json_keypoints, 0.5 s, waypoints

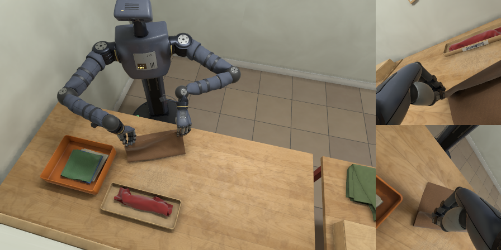R 555 -146 114, 43 0 -90, -86 31 -41, 0, tips 13 40 125, 21 48 125, 3 49 126, -13 47 121, -28 49 109. L 540 136 119, 27 -15 -95, -96 -4 -27, 0, tips 14 -40 125, 22 -50 126, 4 -48 126, -13 -47 122, -27 -49 109. Base. Camera 1180 106 1219, -53 6 -85, 14 99 -1
{"right": {"points": [502.6, -146.7, 222.1, 563.1, -149.5, 118.0, 546.0, -143.3, 109.8], "thumb": [13.1, 40.0, 124.7], "index": [20.8, 48.1, 124.8], "middle": [3.1, 48.6, 126.3], "ring": [-12.6, 46.6, 121.2], "little": [-28.0, 49.4, 109.3]}, "left": {"points": [507.7, 154.3, 233.1, 530.8, 135.5, 116.4, 550.0, 136.3, 121.8], "thumb": [13.8, -39.8, 125.3], "index": [21.5, -50.4, 125.7], "middle": [3.9, -48.4, 125.7], "ring": [-12.5, -47.0, 121.6], "little": [-27.3, -49.2, 108.7]}, "base": [0.0, 0.0, 0.000]}

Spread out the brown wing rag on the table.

{"right": {"points": [468.6, -147.2, 195.0, 526.4, -149.2, 89.4, 508.2, -145.6, 81.3], "thumb": [16.7, 58.1, 118.3], "index": [19.4, 39.4, 121.7], "middle": [4.8, 42.3, 123.4], "ring": [-12.6, 47.4, 122.1]}, "left": {"points": [459.9, 152.9, 199.1, 490.1, 134.1, 84.1, 509.2, 135.0, 90.7], "thumb": [16.6, -60.0, 117.9], "index": [19.9, -38.6, 121.1], "middle": [4.6, -43.2, 123.1], "ring": [-12.5, -47.1, 121.5], "little": [-27.2, -49.1, 108.8]}}
